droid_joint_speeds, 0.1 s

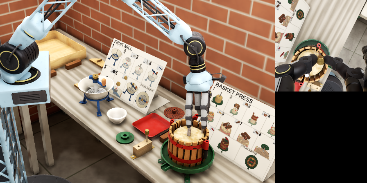R joints 27 38 4 90 -14 40 112, 773 -350 330, 17 -19 -97, -60 -80 5, 11, tips 0 -20 175, 30 100 174, 0 15 177, -30 97 176. Torso joints 594. Base. Camera 278 -1556 1218, 16 83 -53, 98 -18 0

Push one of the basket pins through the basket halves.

[-0.04, 0.17, -0.07, -0.18, 0.02, -0.01, 0.11, 1.00, 0.000, 0.000, 0.000, 0.000, 0.000, 0.000, 0.000, 0.000, 0.000, 0.000, 0.000, 0.000, -0.002, 0.000, 0.000, 0.00]
